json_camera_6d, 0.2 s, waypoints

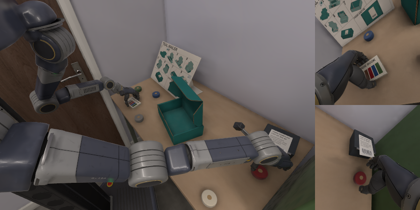R 400 223 551, 12 74 66, 94 -29 15, 72, tips 15 4 124, 21 90 125, 4 90 126, -13 91 122, -28 91 108. L -170 -22 1012, 12 74 66, -74 51 -44, 68, tips 15 -4 124, 21 -86 125, 4 -87 125, -13 -86 122, -27 -85 109. Base. Camera 649, -12 -74 -66
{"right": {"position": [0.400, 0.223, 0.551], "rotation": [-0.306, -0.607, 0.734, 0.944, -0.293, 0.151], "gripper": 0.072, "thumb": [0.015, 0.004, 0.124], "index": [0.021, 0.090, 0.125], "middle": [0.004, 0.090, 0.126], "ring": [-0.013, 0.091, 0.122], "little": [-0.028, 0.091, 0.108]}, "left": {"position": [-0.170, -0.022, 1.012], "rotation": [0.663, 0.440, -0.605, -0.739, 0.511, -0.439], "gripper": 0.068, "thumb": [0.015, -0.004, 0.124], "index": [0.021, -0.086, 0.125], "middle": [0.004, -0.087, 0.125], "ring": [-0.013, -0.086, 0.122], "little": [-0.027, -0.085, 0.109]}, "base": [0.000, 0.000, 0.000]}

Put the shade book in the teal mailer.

{"right": {"position": [0.400, 0.222, 0.551], "rotation": [-0.306, -0.607, 0.734, 0.944, -0.293, 0.151], "gripper": 0.072, "thumb": [0.015, 0.004, 0.124], "index": [0.021, 0.091, 0.125], "middle": [0.004, 0.091, 0.126], "ring": [-0.013, 0.090, 0.122], "little": [-0.028, 0.093, 0.108]}, "left": {"position": [-0.170, -0.022, 1.012], "rotation": [0.662, 0.441, -0.606, -0.740, 0.510, -0.438], "gripper": 0.052, "thumb": [0.015, -0.017, 0.124], "index": [0.021, -0.082, 0.125], "middle": [0.004, -0.084, 0.124], "ring": [-0.013, -0.086, 0.122], "little": [-0.027, -0.085, 0.109]}, "base": [0.000, 0.000, 0.000]}
